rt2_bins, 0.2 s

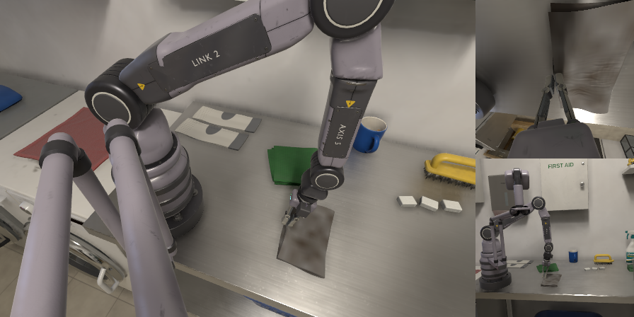R 262 -189 34, -16 13 -98, 77 -61 -21, 3. Camera 14 -426 569, 30 64 -71, 91 -42 0

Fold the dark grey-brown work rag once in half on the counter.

0 128 128 129 128 128 128 223
